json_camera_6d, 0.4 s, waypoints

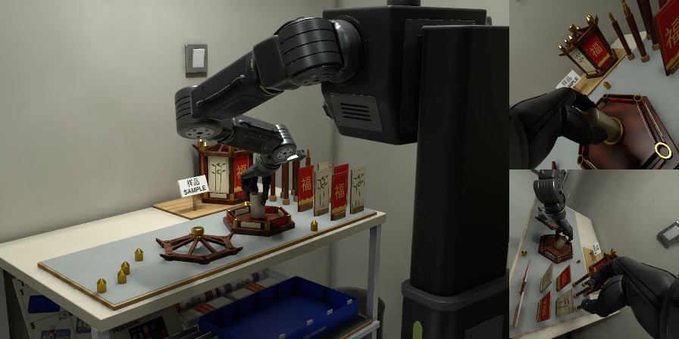R 244 -157 1724, 1 98 21, -100 3 -8, 22, tips 13 22 105, 20 56 105, 5 56 105, -8 34 55, -18 33 50. L 11 78 1578, -2 96 28, 59 24 -78, 32, tips 13 -21 106, 19 -66 107, 2 -65 107, -8 -34 55, -18 -33 50. Base. Camera 507, 0 -98 -22
{"right": {"position": [0.244, -0.157, 1.724], "rotation": [0.089, 0.212, -0.973, -0.996, 0.026, -0.085], "gripper": 0.022, "thumb": [0.013, 0.022, 0.105], "index": [0.020, 0.056, 0.105], "middle": [0.005, 0.056, 0.105], "ring": [-0.008, 0.034, 0.055], "little": [-0.018, 0.033, 0.050]}, "left": {"position": [0.011, 0.078, 1.578], "rotation": [0.810, -0.152, 0.567, 0.586, 0.235, -0.775], "gripper": 0.032, "thumb": [0.013, -0.021, 0.106], "index": [0.019, -0.066, 0.107], "middle": [0.002, -0.065, 0.107], "ring": [-0.008, -0.034, 0.055], "little": [-0.018, -0.033, 0.050]}, "base": [0.000, 0.000, 0.000]}

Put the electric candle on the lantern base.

{"right": {"position": [0.244, -0.157, 1.724], "rotation": [0.089, 0.212, -0.973, -0.996, 0.027, -0.085], "gripper": 0.021, "thumb": [0.013, 0.022, 0.104], "index": [0.020, 0.057, 0.105], "middle": [0.005, 0.057, 0.105], "ring": [-0.008, 0.034, 0.056], "little": [-0.018, 0.032, 0.050]}, "left": {"position": [0.011, 0.085, 1.579], "rotation": [0.810, -0.152, 0.566, 0.586, 0.236, -0.775], "gripper": 0.017, "thumb": [0.013, -0.030, 0.104], "index": [0.019, -0.062, 0.106], "middle": [0.003, -0.061, 0.107], "ring": [-0.008, -0.034, 0.055], "little": [-0.018, -0.033, 0.051]}, "base": [0.000, 0.000, 0.000]}
